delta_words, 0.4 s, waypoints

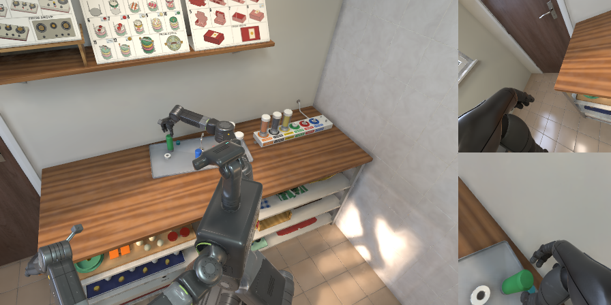R -328 1093 1355, 0 100 0, -66 1 75, 52, tips 15 13 124, 24 80 126, 7 80 125, -10 40 66, -21 39 59. L -546 955 426, 0 100 0, 96 0 -30, 96, tips 15 12 123, 21 -106 124, 4 -106 125, -13 -107 122, -28 -104 102. Base. Camera 2064, 3 68 74, 100 -4 0

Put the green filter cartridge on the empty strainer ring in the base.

R right 2 down 35 away 1 open 1t500500500i500500500m500500500r500500500l500500499 L right 0 tipaway 0 B500500500
